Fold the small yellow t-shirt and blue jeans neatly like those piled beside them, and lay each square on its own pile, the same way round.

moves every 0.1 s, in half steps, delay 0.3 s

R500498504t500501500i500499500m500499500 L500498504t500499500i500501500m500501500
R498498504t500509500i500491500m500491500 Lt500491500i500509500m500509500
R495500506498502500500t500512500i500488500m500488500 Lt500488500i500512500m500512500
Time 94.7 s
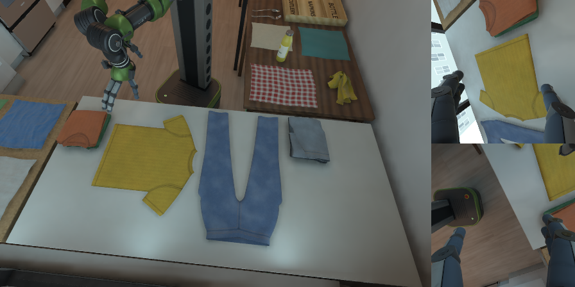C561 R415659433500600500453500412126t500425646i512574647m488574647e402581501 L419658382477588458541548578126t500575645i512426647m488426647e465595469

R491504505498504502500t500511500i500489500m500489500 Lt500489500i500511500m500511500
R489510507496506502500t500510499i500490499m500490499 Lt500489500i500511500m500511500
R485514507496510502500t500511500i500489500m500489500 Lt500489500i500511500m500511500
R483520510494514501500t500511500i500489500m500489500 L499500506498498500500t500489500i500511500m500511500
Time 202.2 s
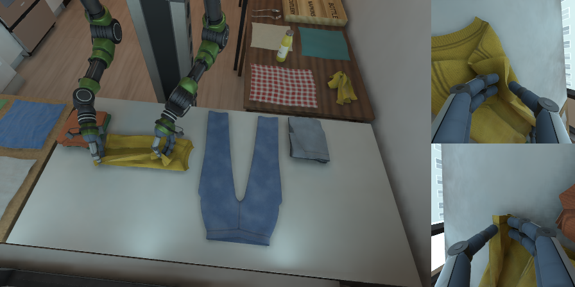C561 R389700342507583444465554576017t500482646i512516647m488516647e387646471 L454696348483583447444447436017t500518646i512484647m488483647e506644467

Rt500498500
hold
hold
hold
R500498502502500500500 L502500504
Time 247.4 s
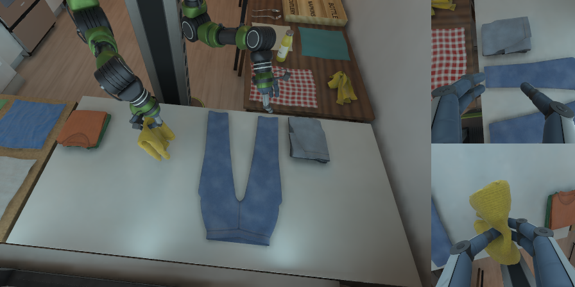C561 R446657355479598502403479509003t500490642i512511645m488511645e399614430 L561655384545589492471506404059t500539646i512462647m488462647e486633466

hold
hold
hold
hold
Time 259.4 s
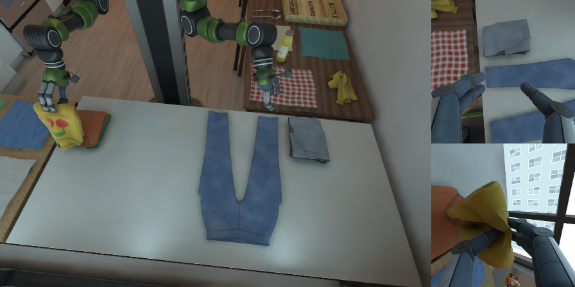C561 R360656370491550414495413451002t500491643i512510646m488510645e373628495 L561653384546589492471506404059t500539646i512462647m488462647e485628466

R498500478
R498502476
R498504476
R496514478
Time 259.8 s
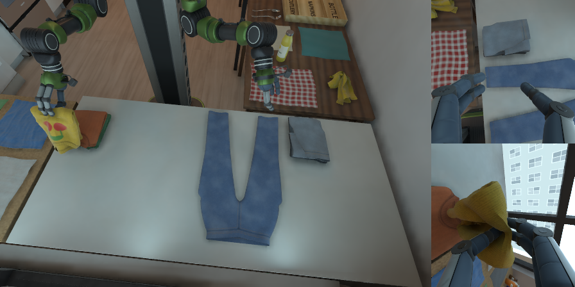C561 R360657366491550414495413451002t500491643i512510646m488510645e373628491 L561653384546589492471506404059t500539646i512462647m488462647e485628466

R498520484
R498520500
R500518516
R501514532
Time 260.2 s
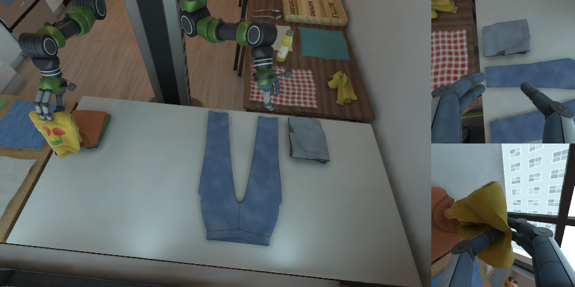C561 R359658362491550414495413451002t500491643i512510646m488510645e373628486 L561653384546589492471506404059t500539646i512462647m488462647e485628466

R502512540
R504510543
R504512543
R504512543
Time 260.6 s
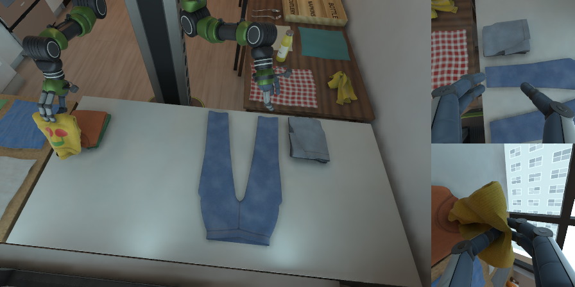C561 R360661364491550414495413451002t500491643i512510646m488510645e373628488 L561653384546589492471506404059t500539646i512462647m488462647e485628466

R502512542
R502512542
R502514540
R502516540
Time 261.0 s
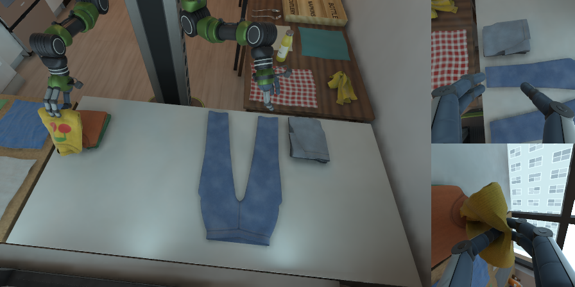C561 R360663371491550414495413451002t500491643i512510645m488510645e373627495 L561653384546589492471506404059t500539646i512462647m488462647e485628466

R502518540
R502522540
R502524538
R503526536
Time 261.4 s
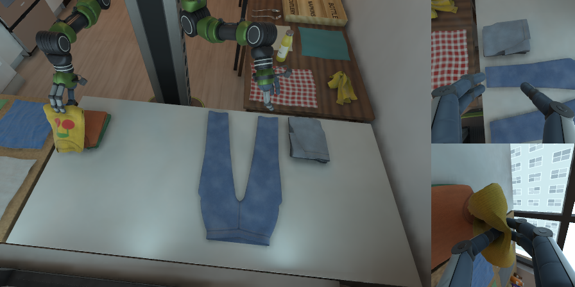C561 R361666377491550414495413451002t500491643i512510645m488510645e374626502 L561653384546589492471506404059t500539646i512462647m488462647e485628466

R503526536
R503528534
R503528534
R503530530
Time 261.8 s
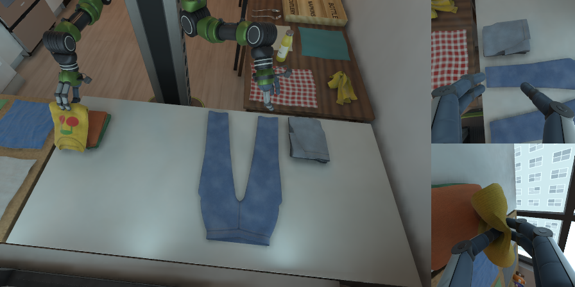C561 R362670383491550414495413451002t500491643i512510645m488510645e375624508 L561653384546589492471506404059t500539646i512462647m488462647e485628466

R501530530
R502530526
R502532526
R502532524
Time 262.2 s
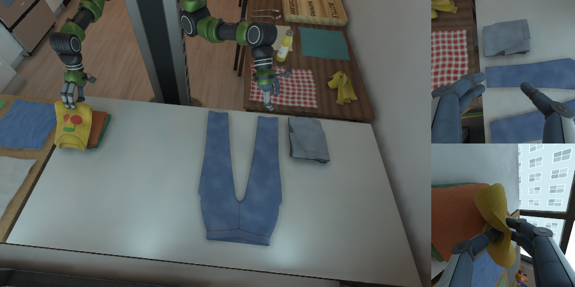C561 R362675388491550414495413451002t500491643i512510645m488510645e376623513 L561653384546589492471506404059t500539646i512462647m488462647e485628466

R502532522
R500532520
R500532518
R500530516
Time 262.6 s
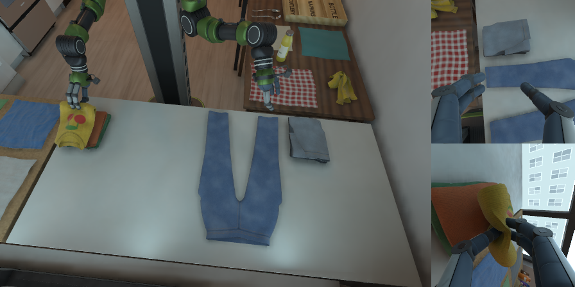C561 R363681393491550414495413451002t500491643i512510645m488510645e376621516 L561653384545589492471506404059t500539646i512462647m488462647e485628466

R501528514
R501526510502500500500
R499526508
R499522506504500500500
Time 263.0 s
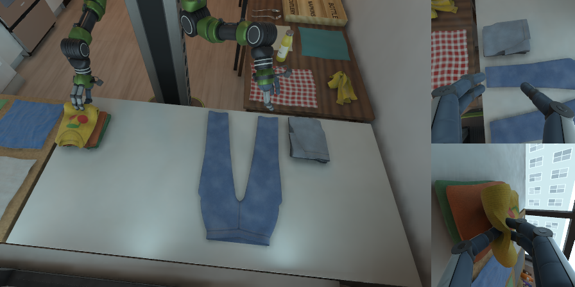C561 R363686395491549414495413451002t500491643i512510645m488510645e376621518 L561653384546589492471506404059t500539646i512462647m488462647e485628466

R499522506
R499518506504500498500
R499518506
R500516504
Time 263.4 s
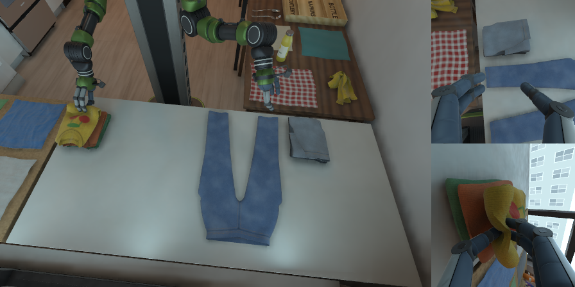C561 R363690397491551414495414450002t500491643i512510645m488510645e376621517 L561653384545589492471506404059t500539646i512462647m488462647e485628466

R500514502502500500500
hold
hold
Ri500490496
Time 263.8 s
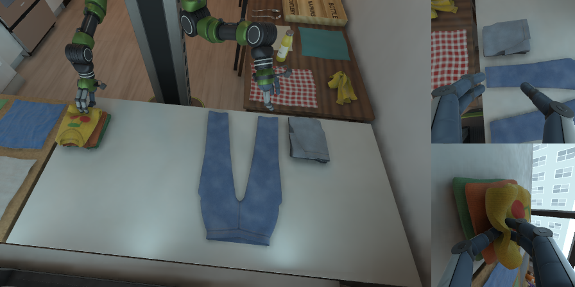C561 R363693397491552415494415448001t500491643i512510645m488510645e376621517 L561653384545589492471506404059t500539646i512462647m488462647e485628466

hold
hold
hold
hold
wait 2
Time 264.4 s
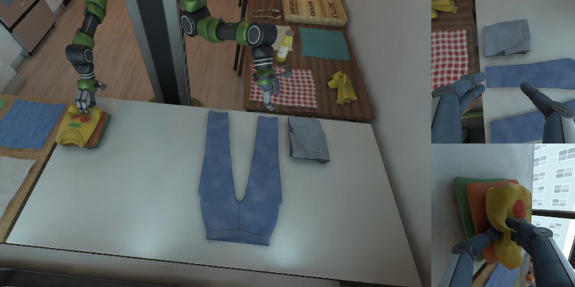C561 R363694397491553415495415448001t500492643i512510645m488510645e376622516 L561653384545589492471506404059t500539646i512462647m488462647e485628466

R498500498
R499498494
R497496488
R498492484
R498492484
R497492488
R499496494
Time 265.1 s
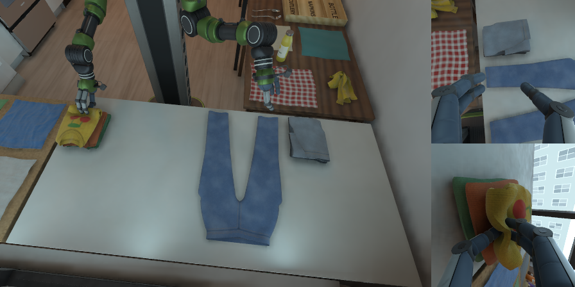C561 R363694396491553415494415448001t500492643i512510645m488510645e376622515 L561653384545589492471506404059t500539646i512462647m488462647e485628466

hold
R500500504
R501500510
R500502520
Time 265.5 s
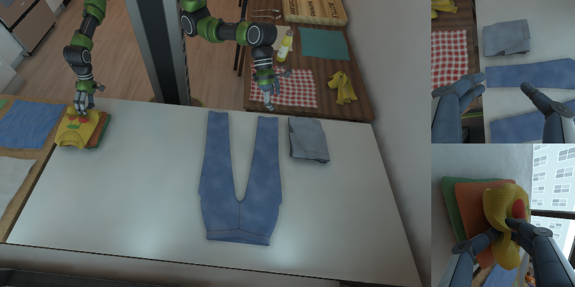C561 R363693394491553415495415448001t500492643i512510645m488510645e376622514 L561653384546589492471506404059t500539646i512462647m488462647e485628466

R502502524
R502502526
R500500520
R501500514
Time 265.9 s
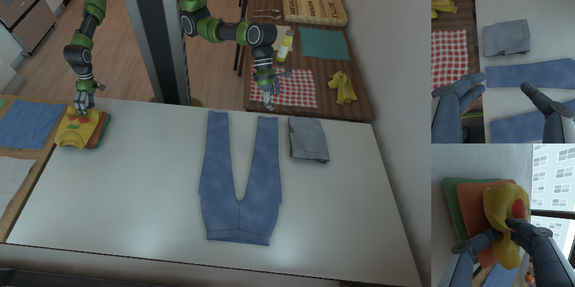C561 R363693395491553415495415448001t500492643i512510645m488510645e376622515 L561653384546589492471506404059t500539646i512462647m488462647e485628466

hold
hold
hold
hold
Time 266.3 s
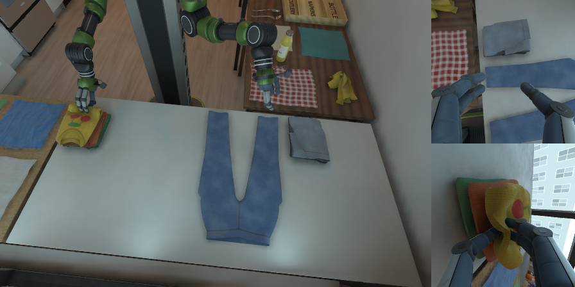C561 R363693398491553415495415448001t500492643i512510645m488510645e376621517 L561653384546589492471506404059t500539646i512462647m488462647e485628466

hold
hold
R500500502
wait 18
R498496500
R498492496t500506498i500494498m500494498
R499488494t500494501i500504500m500505500
R499486494t500491502i500506501m500506501
R499486494t500482502i500516501m500516501
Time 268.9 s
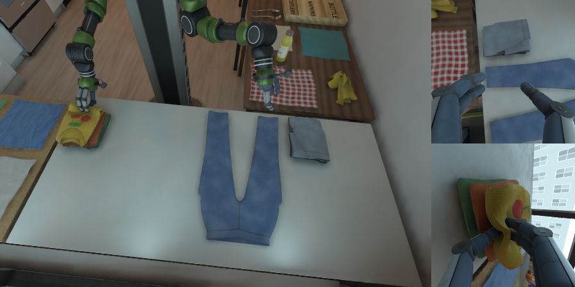C561 R363693399491553415495415448001t500492643i512510645m488510645e376621518 L561653384546589492471506404059t500539646i512462647m488462647e485628466

R499488494t500489502i500508501m500507501
R499490494t500488501i500512500m500511501
R498492498t500492500i500509500m500509500
R499494506
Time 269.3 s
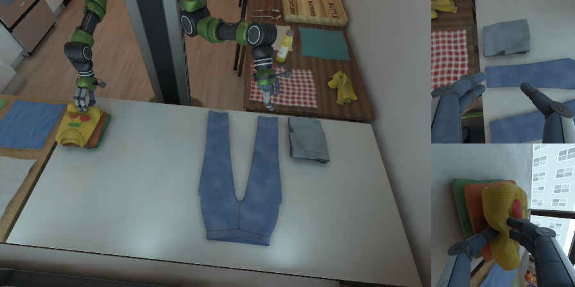C561 R363691398491553415495415448017t500482645i512516646m488516646e376621517 L561653384546589492471506404059t500539646i512462647m488462647e485628466

R500498516
R502500526t500498500
R503500532
R502498538
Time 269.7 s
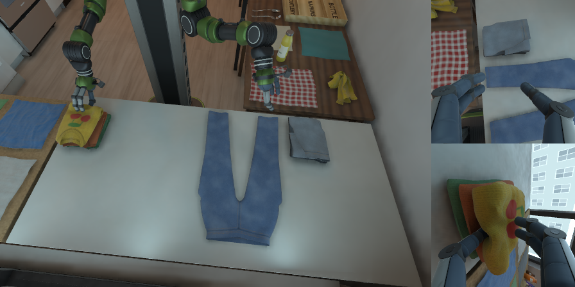C561 R363690397491553415495415448041t500470645i512528647m488528646e376621517 L561653384546589492471506404059t500539646i512462647m488462647e485628466

R502498540
R502496540
R502494538
R503492530
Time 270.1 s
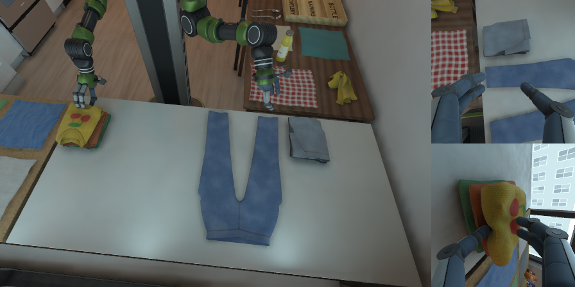C561 R363690402491553415495415448044t500469645i512530647m488530646e377619521 L561653384546589492471506404059t500539646i512462647m488462647e485628466

R502492524
hold
R499498508
hold
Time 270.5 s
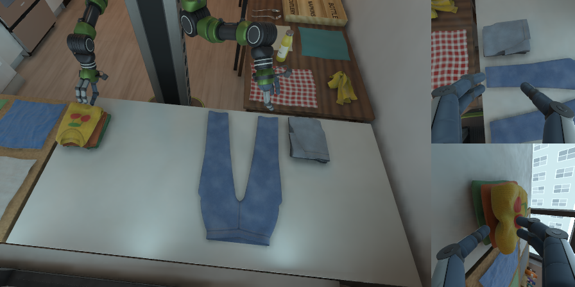C561 R364689408491553415494415448044t500469645i512530647m488530646e377616527 L561653384546589492471506404059t500539646i512462647m488462647e485628466

hold
hold
R500490500500502496500t500505500i500495500m500495500
R498478498503506490500
R499468494503508486500i500495500
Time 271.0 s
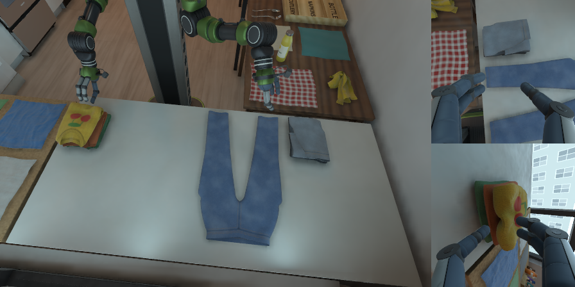C561 R364688409491553415495415448044t500469645i512530647m488530646e378615528 L561653384545589492471506404059t500539646i512462647m488462647e485628466

R499466492504510482500t500501500i500499500m500499500
R499466490504512482500t500504499i500497499m500497499
R499466490504512480500t500503500i500498500m500497500
R499470490504512480500t500505499i500496499
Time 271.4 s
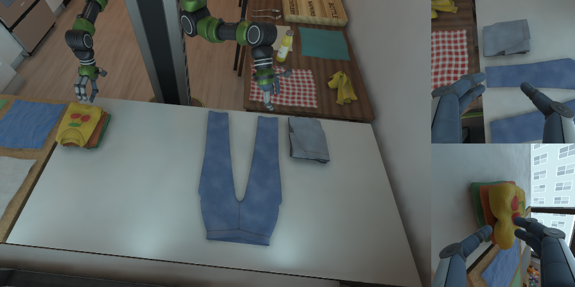C561 R364686409491554416490416447035t500473645i512526647m488526646e379615528 L561653384546589492471506404059t500539646i512462647m488462647e485628466

R497476488506514478500t500510497i500492498m500493498
R497482486508518479500t500501500i500499500m500499500
R498486482508522477500t500497502i500502501m500501501
R498488480510524475500t500494502
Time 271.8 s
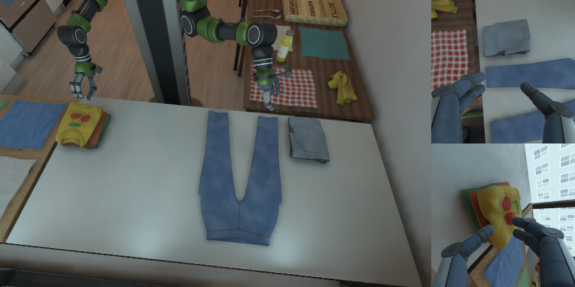C561 R364681408492556418479419446031t500476645i512524646m488524646e381616526 L561653384546589492471506404059t500539646i512462647m488462647e485628466

R498490476511524473500
R496490474511526471500
R497492470511526471500
R495492467511528471500
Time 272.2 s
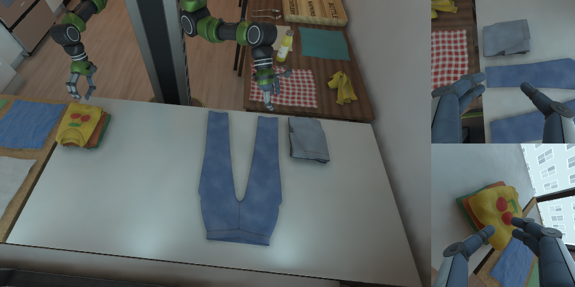C561 R364678405490562422460426446028t500477645i512522646m488522646e382619522 L561653384545589492471506404059t500539646i512462647m488462647e485628466

R495492465513528471500
R495494463513528469500
R495494463513528469500
R496494461513528469500
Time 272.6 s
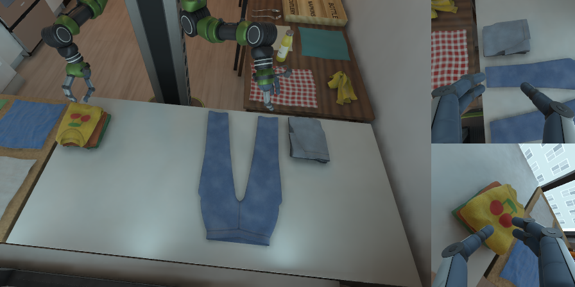C561 R363676400490568428440438450030t500476645i512523647m488523647e381622514 L561653384545589492471506404059t500539646i512462647m488462647e485628466

R496496461513528469500
R494496461513530469500
R494496461513530471500
R496496461516530475500
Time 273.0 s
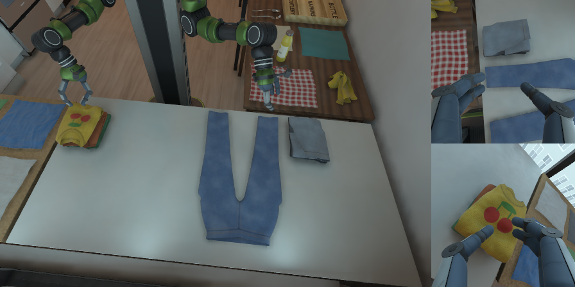C561 R363675393491575435423454457030t500476645i512523647m488523647e379625504 L561653384546589492471506404059t500539646i512462647m488462647e485628466

R496498461522528482500
R496498459526526484500
R496500457525526486500
R496500457525526486500
